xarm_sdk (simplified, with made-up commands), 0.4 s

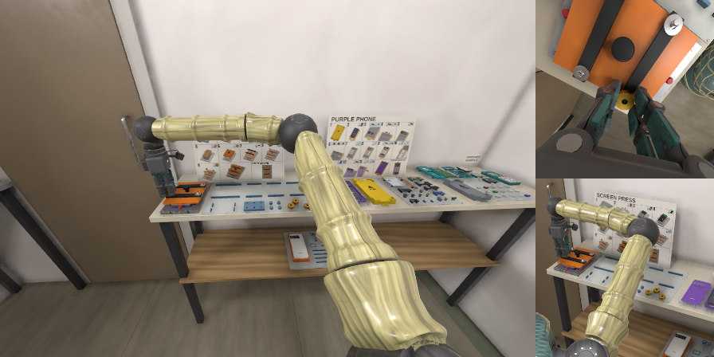R 830 -66 64, 0 0 -100, -96 29 0, 23. Base. Head -35 28. Camera 125 -53 433, 72 -50 -48, -57 -82 0
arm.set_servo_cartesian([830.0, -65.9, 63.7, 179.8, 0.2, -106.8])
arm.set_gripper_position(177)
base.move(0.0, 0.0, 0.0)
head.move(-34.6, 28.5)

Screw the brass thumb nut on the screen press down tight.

arm.set_servo_cartesian([830.0, -64.9, 63.4, 179.9, -0.4, -156.1])
arm.set_gripper_position(119)
